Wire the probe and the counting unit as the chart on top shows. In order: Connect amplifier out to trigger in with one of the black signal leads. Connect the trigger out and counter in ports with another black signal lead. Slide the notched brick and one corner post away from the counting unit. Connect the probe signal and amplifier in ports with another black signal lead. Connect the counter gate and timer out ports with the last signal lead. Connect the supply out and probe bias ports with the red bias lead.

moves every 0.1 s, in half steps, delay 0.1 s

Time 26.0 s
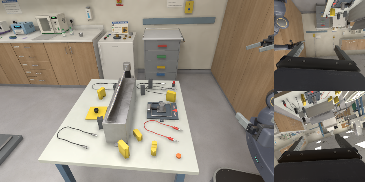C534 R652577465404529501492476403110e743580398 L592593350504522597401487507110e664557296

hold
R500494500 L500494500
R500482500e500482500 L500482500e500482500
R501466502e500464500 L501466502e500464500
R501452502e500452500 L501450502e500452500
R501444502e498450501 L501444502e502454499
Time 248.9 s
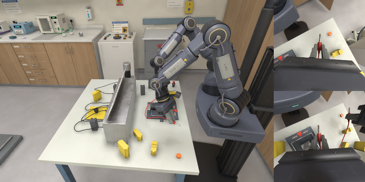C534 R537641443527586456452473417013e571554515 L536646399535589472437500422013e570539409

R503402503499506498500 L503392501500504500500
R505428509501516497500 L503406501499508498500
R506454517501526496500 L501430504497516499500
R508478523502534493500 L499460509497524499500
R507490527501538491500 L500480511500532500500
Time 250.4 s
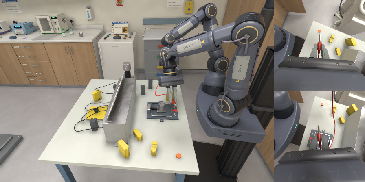C534 R540618459501585447403488480013e603538524 L535619405508589455401500483013e590532394

R509494525504536492500 L500492513500536500500
R505494520502528495500 L500494511500530500500
L502496506
hold
R502500499
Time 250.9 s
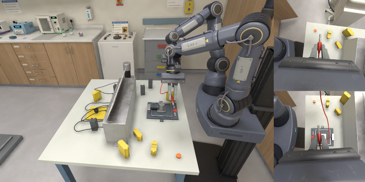C534 R541617464492586449400493503013e611536525 L535617408497589454400500506013e592532390

hold
L502498499
hold
R504498499
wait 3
R504496511501516496500 L501496504500514500500
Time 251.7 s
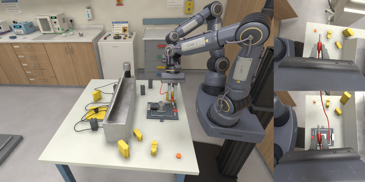C534 R541617464493586449400493503013e611536525 L535617408497589454400500506013e592532390

R506494523500532494500 L500494511500528500500
R510492528501540491500 L501492515500536500500
R508492529502540493500 L501492515500536500500
R507494527502540493500 L498492513500538500500
R506496528502540495500 L499492515500538500500
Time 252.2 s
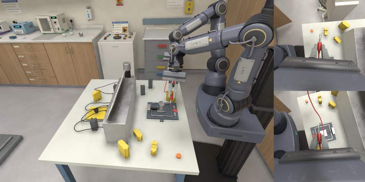C534 R543615470482587454406499534013e620535525 L534616411485589457406500534013e595533386

R507498527501538497500 L501496515500536500500
R506498528502538499500 L501496515500534500500
R507498527502540499500 L499498515500534500500
R507498527499540498500 L500498519502536499500
R507498527500540500500 L500498519503538501500
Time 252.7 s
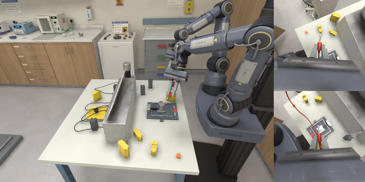C534 R544615477471588462421500562013e628535526 L533615415473589463419501559013e596533382

R507500527502540499500 L502500518501538502500
R507500527502540499500 L502500518500536500500
R508498529499540498500 L502500516500534500500
R508498529500540500500 L500498517500536500500
R507498527502540499500 L502498518500536500500
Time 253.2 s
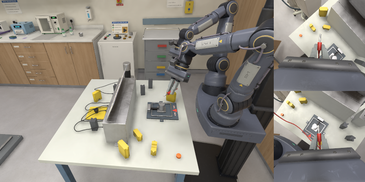C534 R545615485459588476451501587013e637536527 L533615420462589475445500584013e599535375

R507500527502540499500 L502498518500536500500
R508500529499540498500 L500498519500536500500
R508498529499538498500 L502500518500536500500
R511498530502540499500 L502500518500536500500
R511500530502540499500 L502500518502536499500
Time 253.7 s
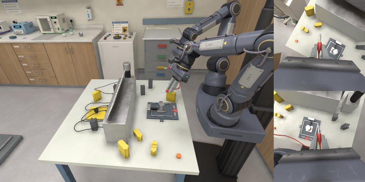C534 R547615492455589490480501598013e640536528 L533615424456589487472500596013e600536372

R510500528500540500500 L503498520502536499500
R508500529499540498500 L505498520500536500500
R509498526500538500500 L505498520500536500500
R508498523502530499500 L503500520500536500500
R507500514502520499500 L502500516500532500500
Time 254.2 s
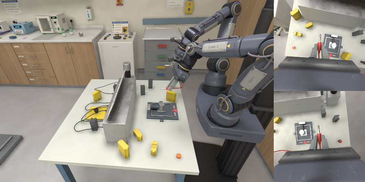C534 R549615499455589506515500599013e641537528 L534615429455589502504500600013e602537367

R505500507500512500500 L503500514500526500500
L503498509500518500500
L504498505501510502500
hold
hold
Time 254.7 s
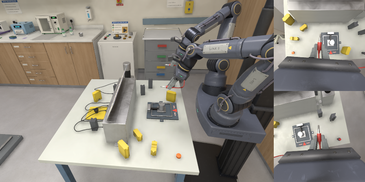C534 R549615500455589510522500598013e641537528 L534615432455589510521500598013e602538365

hold
hold
hold
L499500498
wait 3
B500498500
B498492501
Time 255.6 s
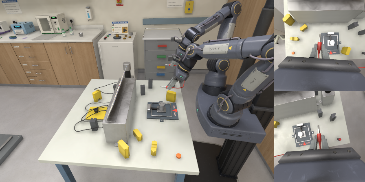C534 R549615500455589510522500598013e641537528 L534615432455589510521500598013e602538365

B496483503
B494473505
B493463506
B491455507
B489448508
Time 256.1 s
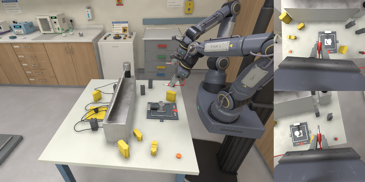C534 R553615508455589510520500598013e645537538 L538615440455589509520500598013e608538374

B488442509
R503498503 B487437510
B486433511
B486429512
B486428512
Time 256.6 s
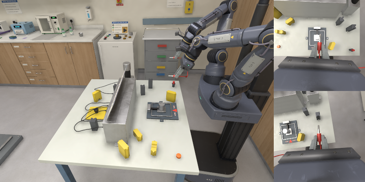C534 R563615534455589508517500599013e654537566 L551615465455589508517500599013e623538402

B485428512
B485428512
B486433511
L501500496 B487434510
B488440509
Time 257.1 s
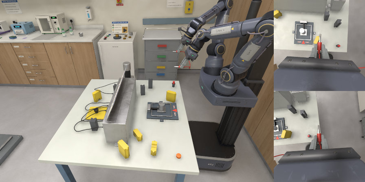C534 R575615566455589506513500599013e664537601 L565615496454589506513500599013e639538436

B489446509
B490452508
B492461506
B494470505
B495479504
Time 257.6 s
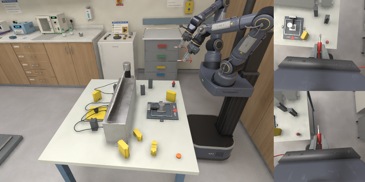C534 R582615589454589504510500599013e670537627 L575615520454589504510500600013e650538461

B497488502
B499495502
B500496506
B501493513
B501487520
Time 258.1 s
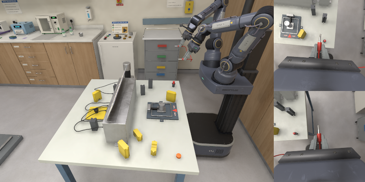C534 R583615594454589504509500600013e671537633 L577615524454589504508500600013e654538467

B500482528
B500477535
B501473541
B502469547
B502465554
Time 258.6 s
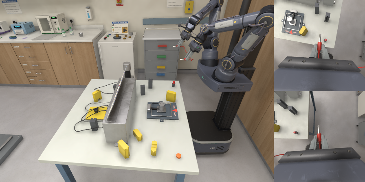C534 R580615594454589499498500600013e663537642 L581615524454589499498500600013e663538475

B502461561
B502458566
B503456569
B503452574
B504449578
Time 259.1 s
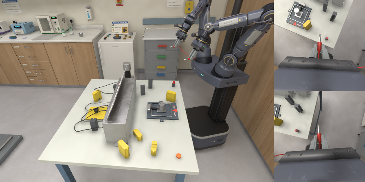C534 R573615593455589489477500597013e643537658 L589615525455589489476500597013e679538495

B504446583
B504446585
L499500502501500498500 B504445585
B505443589
B505442591
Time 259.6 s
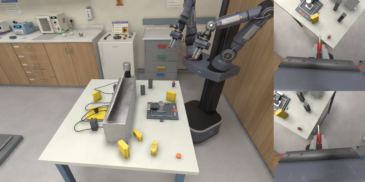C534 R563615590460589477450500586013e612537672 L598615529461589477449500586013e693538526

L497498501 B505442590
B504442589
B504444587
B504445586
B505446585
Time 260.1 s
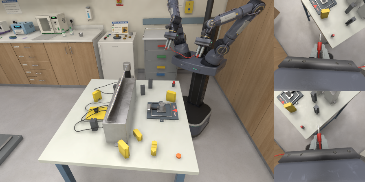C534 R554615583470589466425500566013e574537677 L607615537470589466425500566013e698538564

B504446584
B504448581
B503450577
B503453573
B503457566
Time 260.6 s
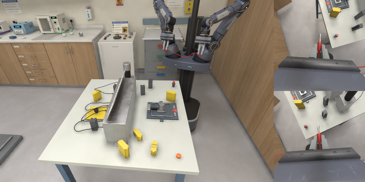C534 R549615574481589458409500541013e541537670 L612615545481589459409500541013e692538598

B503460562
B502464556
B501468549
B501471544
B501476537
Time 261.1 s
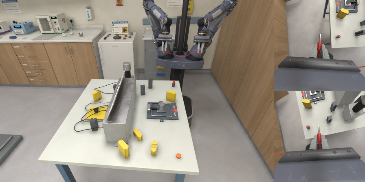C534 R546615567491589455402500520013e515537657 L615615553491589456402500519013e679538624

B501481530
B500485523
B500490516
B500494509
B500497503
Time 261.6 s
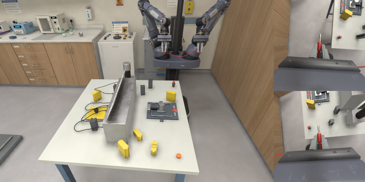C534 R545615564495589455401500511013e508537652 L615615556495589455401500511013e674538631

B500495500
B500490500
B500483500
B500476500
B500470500
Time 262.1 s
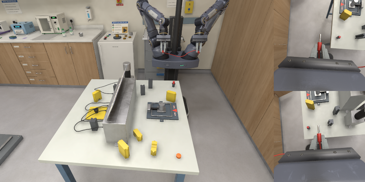C534 R542615564495589455401500510013e504537652 L612615556495589455401500510013e670538632

B501465501
B501460501
B501455501
B500450501
B500445501
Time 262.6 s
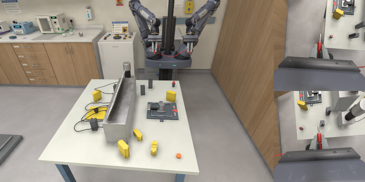C534 R524615565495589455401500510013e486537654 L593615558495589455401500510013e651538634

B500442501
B501437501
B501433501
B501430501
B501429501
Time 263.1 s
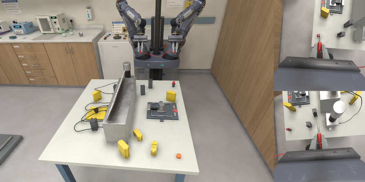C534 R494615568495589454400500510013e455537656 L563615561496589455400500510013e621538637

B501426501
B501425501
B501422501
B501422501
B500421501
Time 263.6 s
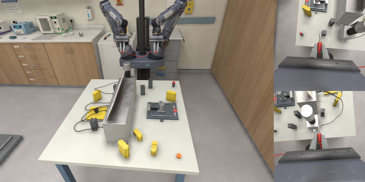C534 R456615572496589454400500509013e417537659 L525615564496589455400500509013e583538641

B500422501
B501423502
B501424502
B501426501
B501428501
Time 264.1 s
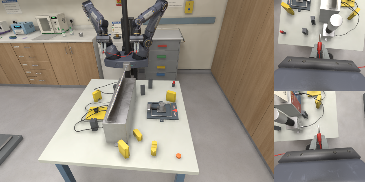C534 R416615575496589454400500509013e377537663 L486615568496589455400500509013e543538645

B501428501
B501431501
B500434501
B500439501
B501443501
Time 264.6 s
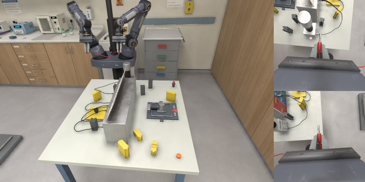C534 R380615578496589454400500509013e341537665 L450615571496589455400500508013e507538648

B501449501
B501453501
B500457500
B500462500
B500469500
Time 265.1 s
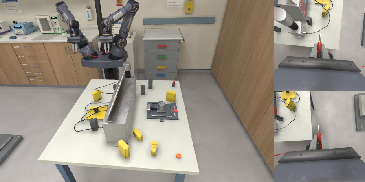C534 R352615580496589454400500508013e312537667 L422615573497589455400500508013e478538650

B500474501
B500480501
B500485501
B501492500
B500496501
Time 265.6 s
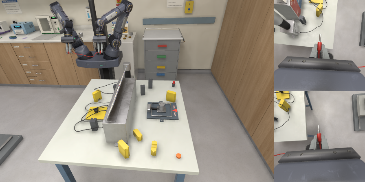C534 R342615581496589454400500508013e302537668 L412615575497589455400500508013e468538651

B500497505
B500493512
B501489520
B500484527
B500480533
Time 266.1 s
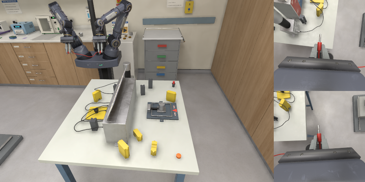C534 R342615579498589454400500504013e298537664 L412615576498589455400500504013e465538656

B501475540
B502472546
B502468553
B501465559
B502463563
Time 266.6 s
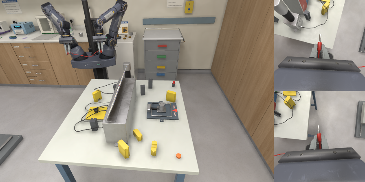C534 R343615574504589454400500490013e288537653 L413615581505589455401500490013e455538666

B502460568
B503457572
B503454576
B504453580
B504451582
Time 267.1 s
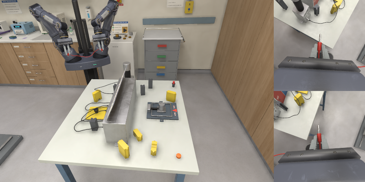C534 R346615566516589457406500466013e274537629 L413615590515589458406500466013e432538683

B504449587
B504449586
B504447589
B504446591
B504446591
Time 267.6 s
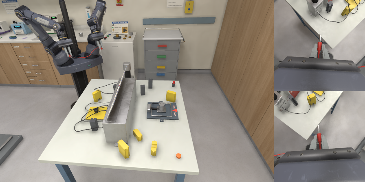C534 R353615558528589464421500439013e265537596 L409615601528589464421500439013e400538695

B505447589
B505448588
L500500500 B504449586
B503450585
B503452580
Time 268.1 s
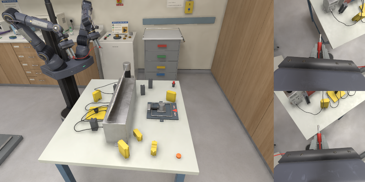C534 R363615552538589474444500417013e267537560 L403615610537589475444500417013e363538697

B504454577
R501500502 B504455575
B503458571
B502460567
B502464561
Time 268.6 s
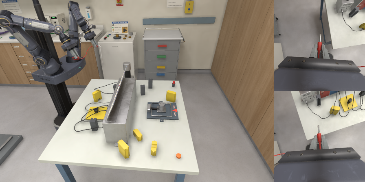C534 R372615549543589486469500405013e278537531 L395615616543589486469500405013e333538689

B502467556
B501471549
B501474543
B501478536
B501482531
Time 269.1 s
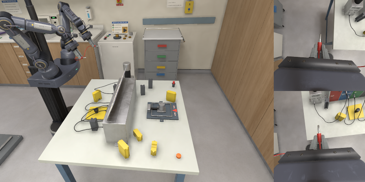C534 R379615549545589494487500401013e290537514 L388615618545589494487500401013e314538679

B500486523
B500491516
B500495508
B500495503
B500487500
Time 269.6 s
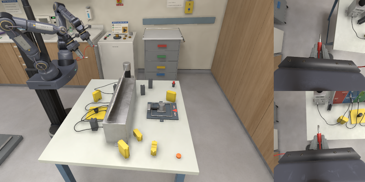C534 R382615549546589498495500400013e296537507 L386615619545589498495500400013e307538674

B501473499
B501459499
B502447499
B502440499
B502436498
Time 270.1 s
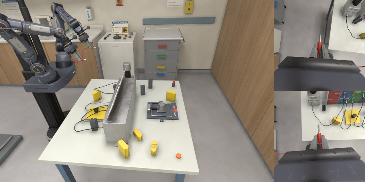C534 R381615534546589497495500400013e295537492 L385615604545589498495500400013e307538658

B501436498
B502439499
B502447499
B501459499
B501472499
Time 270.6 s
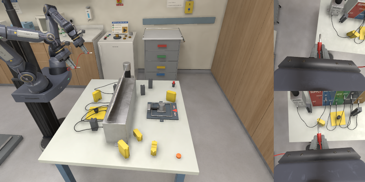C534 R380615501546589498494500400013e294537460 L385615571545589498494500400013e307538627

B500487500
hold
hold
hold
hold
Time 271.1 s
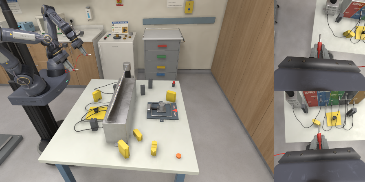C534 R380615495546589497494500400013e293537453 L384615565545589497494500400013e306538620

hold
hold
hold
R513506504 L518504497
R530516509 L539510493
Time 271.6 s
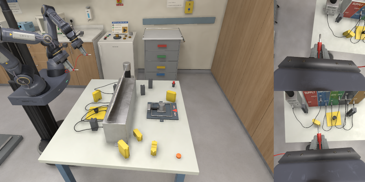C534 R380615495546589497494500400013e294536453 L385615565545589497494500400013e307538618

R558532516500502500500 L571520487500502500500
R579542522 L590526482500504500500
R590548524500502500500 L600528482
R588548525500502500500 L598526482500504498500
R586548525 L600526482
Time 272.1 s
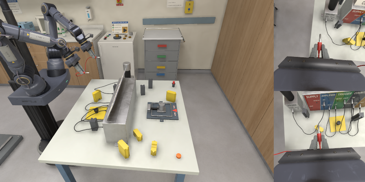C534 R398625499545589497493500400013e313535459 L405621561544590497493500400013e318533602

R586546525500502498500 L598526480500504498500
R590546526 L578522484
R593548528502502498500 L553514488498502498500
R586552525502502500500 L526504495
R573556521500502500500 L508500499
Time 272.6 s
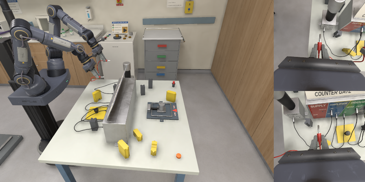C534 R423640507545589496491500400013e344543471 L426627557545589495490500400013e336535587

R553572513
R534588506
R518594501
R514592499
R516580499
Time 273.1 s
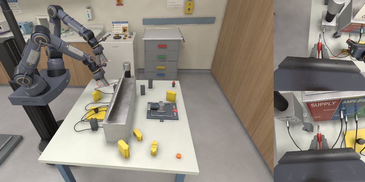C534 R433662508545589495490500400013e360554480 L426627557545589495490500400013e337535587

R518562499
R522544498
R522530496
R518516497e520522496
R510506498e511514494
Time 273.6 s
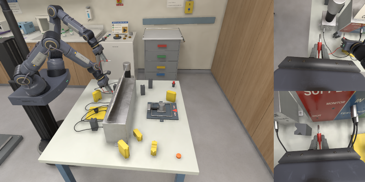C534 R438673508545589495490500400013e367561484 L426627557545589495490500400013e337535587

R504500499e505508495
Re502504498
hold
hold
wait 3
R504498499
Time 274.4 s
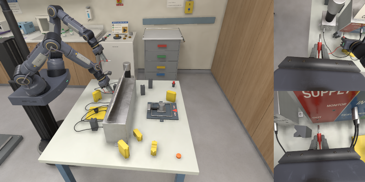C534 R439673508545589495490500400013e368562483 L426627557545589495490500400013e337536587

R510498500
R518498499
R522498498
R522498498
R520500498
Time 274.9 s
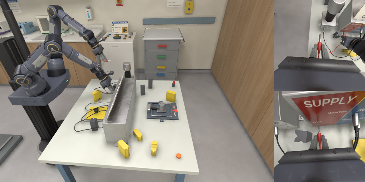C534 R443673508545589495490500400013e369564482 L426627557545589495490500400013e337536587

R518498499
R518498497
R512498498
R510498498
hold
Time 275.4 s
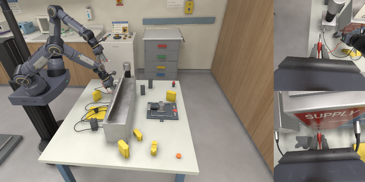C534 R447673508544590496490500400013e371567480 L426627557545589495490500400013e336536587

hold
hold
hold
R508498499
R516498497
R520498496
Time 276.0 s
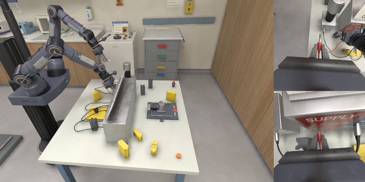C534 R449673507544590495490500400013e372568480 L426627557545589495490500400013e337536587

R522498496
R526498497
R524498498
R518496497
R516496497
